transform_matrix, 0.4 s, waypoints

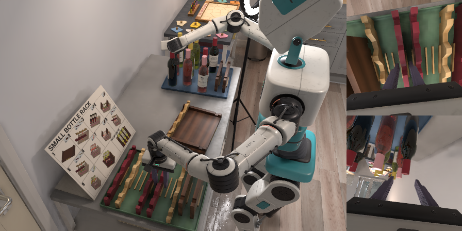R 680 -320 270, 37 -80 -47, 90 43 -1, 72. L 453 392 31, 0 0 -100, 100 8 0, 33. Base. Camera 132 1050 1060, 28 -69 -67, -93 -36 -1
right matrix: -0.206 0.904 0.374 0.680 0.424 0.427 -0.799 -0.320 -0.882 -0.006 -0.471 0.270; gripper: 0.072
left matrix: -0.081 0.997 -0.002 0.453 0.997 0.081 -0.005 0.392 -0.004 -0.003 -1.000 0.031; gripper: 0.033
base: 0.000 0.000 0.000

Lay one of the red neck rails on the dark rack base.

left matrix: -0.081 0.997 -0.001 0.453 0.997 0.081 -0.004 0.392 -0.004 -0.002 -1.000 0.031; gripper: 0.002
